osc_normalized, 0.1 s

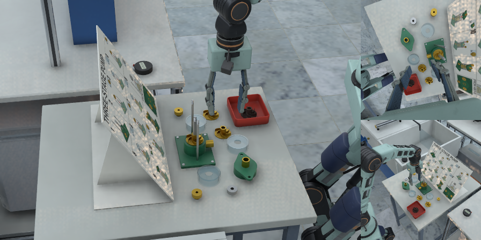R 448 186 148, 0 0 -100, 98 21 0, 63. Base. Camera 466 1402 1059, 6 -78 -62, -100 -8 0

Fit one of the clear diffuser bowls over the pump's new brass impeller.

[-0.047, -0.014, -0.111, 0.000, 0.000, 0.000, -0.03, 0.000, 0.000, 0.000]
